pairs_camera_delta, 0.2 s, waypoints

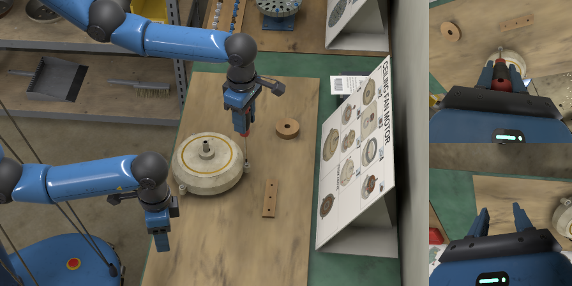R -117 206 1592, 6 68 73, -11 -72 68, 52. L 72 -50 1722, 7 69 72, -52 65 -56, 33. Base. Camera 1436, -6 -68 -73

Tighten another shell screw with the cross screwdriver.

R: position x=-1 y=+0 z=+0 rotation rx=+0.3 ry=-0.2 rz=-0.3 | L: position x=+0 y=+5 z=+5 rotation rx=+0.0 ry=+0.1 rz=+0.1 grip=-33 | base forward=+0 left=+0 turn_left=+0.0
